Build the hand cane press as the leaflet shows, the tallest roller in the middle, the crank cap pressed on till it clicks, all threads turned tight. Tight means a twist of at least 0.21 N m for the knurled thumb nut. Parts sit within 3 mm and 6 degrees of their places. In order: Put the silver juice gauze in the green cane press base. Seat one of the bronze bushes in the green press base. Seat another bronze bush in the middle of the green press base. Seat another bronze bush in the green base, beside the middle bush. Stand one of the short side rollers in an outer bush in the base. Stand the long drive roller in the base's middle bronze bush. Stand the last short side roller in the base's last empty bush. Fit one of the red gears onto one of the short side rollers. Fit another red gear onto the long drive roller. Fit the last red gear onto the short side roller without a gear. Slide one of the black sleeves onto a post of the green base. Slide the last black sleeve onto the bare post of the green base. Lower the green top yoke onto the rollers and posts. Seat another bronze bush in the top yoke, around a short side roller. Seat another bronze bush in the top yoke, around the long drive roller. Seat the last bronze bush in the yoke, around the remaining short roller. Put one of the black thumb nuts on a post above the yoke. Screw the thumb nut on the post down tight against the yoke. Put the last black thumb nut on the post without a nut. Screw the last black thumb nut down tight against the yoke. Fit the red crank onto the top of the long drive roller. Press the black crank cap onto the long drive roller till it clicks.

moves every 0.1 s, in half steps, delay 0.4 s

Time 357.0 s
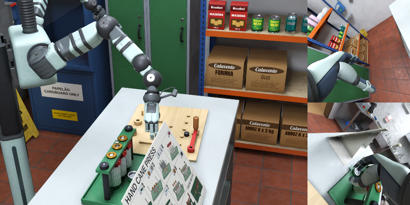C528 R494713596500600500496500400029t513518604i520560606m505560605r492534556e447633667 L437690812499600500407499464080t513510603i518411604m503411605r489410602e350628822

R569536576502432499500
R569536576502432499500
R569536576500432500500
R569536576500432500500
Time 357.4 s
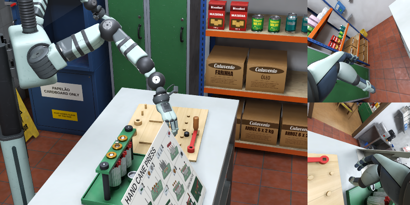C528 R509721612499600499546500411029t513518604i520560606m505560605r492534556e448639675 L437690812499600500407500464080t513510603i518411604m503411605r489410602e350628822

R561538566502438499500
R549542553502450499500
R528534534502468499500
R511516514500486497500
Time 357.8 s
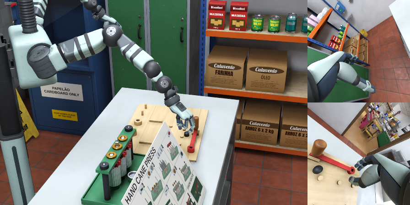C528 R524729629499600499583500445029t513518604i520560606m505560605r492534556e451645676 L436690812499600500407500464080t513510603i518411604m503411605r489410602e350628822

hold
R497498500500500500500
hold
hold
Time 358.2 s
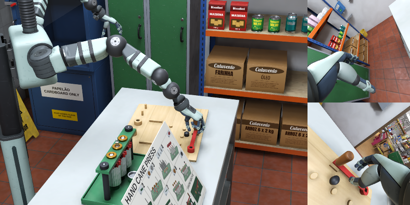C528 R533737639499600499597500474029t513518604i520560606m505560605r492534556e454654671 L437690812499600500407499464080t513510603i518411604m503411605r489410602e350628822

hold
hold
hold
R499496498
